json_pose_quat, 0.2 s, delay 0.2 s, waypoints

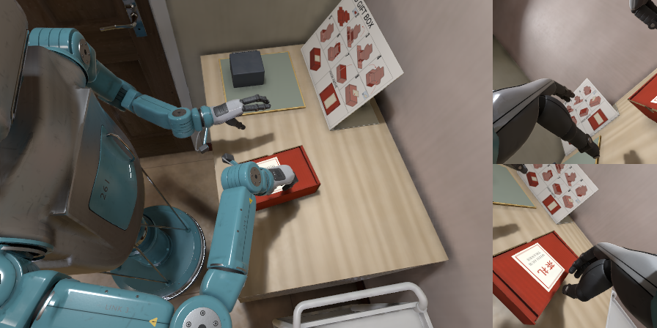R 527 -7 960, 3 1 -100, 94 34 3, 26, tips 15 27 125, 21 67 126, 4 68 125. L 488 230 972, 74 21 -64, -63 -11 -77, 96, tips 15 12 123, 21 -105 124, 4 -106 126. Base. Camera 413 -300 1704, 5 45 -89, 100 -9 1
{"right": {"position": [0.527, -0.007, 0.960], "rotation": [0.010, 0.573, 0.820, 0.012], "gripper": 0.026, "thumb": [0.015, 0.027, 0.125], "index": [0.021, 0.067, 0.126], "middle": [0.004, 0.068, 0.125]}, "left": {"position": [0.488, 0.230, 0.972], "rotation": [0.348, -0.703, 0.570, -0.243], "gripper": 0.096, "thumb": [0.015, 0.012, 0.123], "index": [0.021, -0.105, 0.124], "middle": [0.004, -0.106, 0.126]}, "base": [0.000, 0.000, 0.000]}

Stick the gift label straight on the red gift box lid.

{"right": {"position": [0.508, -0.056, 0.990], "rotation": [0.025, 0.576, 0.817, 0.034], "gripper": 0.079, "thumb": [0.015, -0.003, 0.125], "index": [0.021, 0.096, 0.126], "middle": [0.004, 0.097, 0.126]}, "left": {"position": [0.488, 0.231, 0.972], "rotation": [0.349, -0.703, 0.570, -0.244], "thumb": [0.016, 0.012, 0.123]}}
